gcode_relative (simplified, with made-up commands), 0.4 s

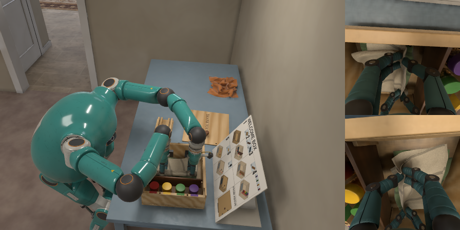R 436 -118 55, 3 -2 -100, -8 100 -2, 0, tips 0 -6 142, 12 8 145, -12 8 145. L 568 -105 59, -3 0 -100, 8 -100 0, 0, tips 0 6 142, 12 -8 144, -12 -9 145. Base. Camera 564 -960 1090, -9 77 -63, 99 14 4

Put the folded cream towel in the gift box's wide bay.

T1 G91 G1 X0.5 Y-2.4 Z-4.7
T2 G91 G1 X-0.3 Y-3.3 Z-4.4
